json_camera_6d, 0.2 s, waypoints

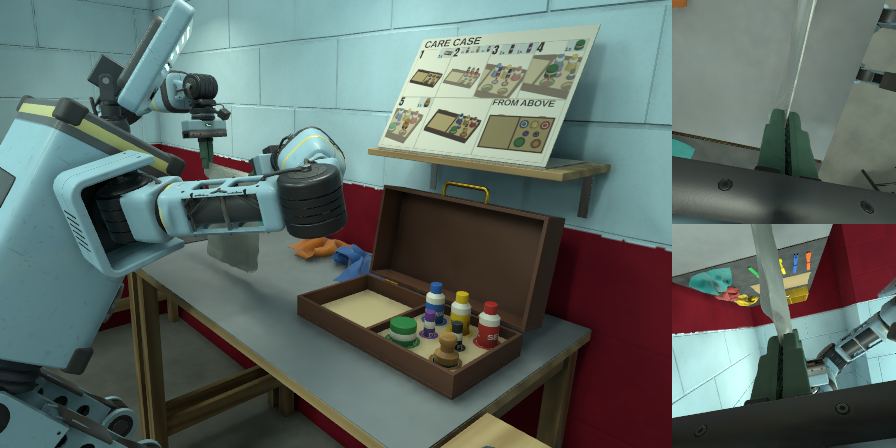R -197 -115 1173, -63 19 75, -74 15 -65, 2. L -357 -167 1346, 4 98 19, -74 16 -65, 2. Base. Camera 477, 3 -97 -25
{"right": {"position": [-0.197, -0.115, 1.173], "rotation": [0.235, 0.971, -0.044, -0.741, 0.150, -0.655], "gripper": 0.002}, "left": {"position": [-0.357, -0.167, 1.346], "rotation": [0.672, 0.113, -0.732, -0.739, 0.161, -0.654], "gripper": 0.002}, "base": [0.000, 0.000, 0.000]}

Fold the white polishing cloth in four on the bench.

{"right": {"position": [-0.188, -0.103, 1.190], "rotation": [0.254, 0.964, -0.074, -0.745, 0.146, -0.651], "gripper": 0.000}, "left": {"position": [-0.351, -0.155, 1.360], "rotation": [0.672, 0.113, -0.732, -0.739, 0.163, -0.654], "gripper": 0.000}, "base": [0.000, 0.000, 0.000]}
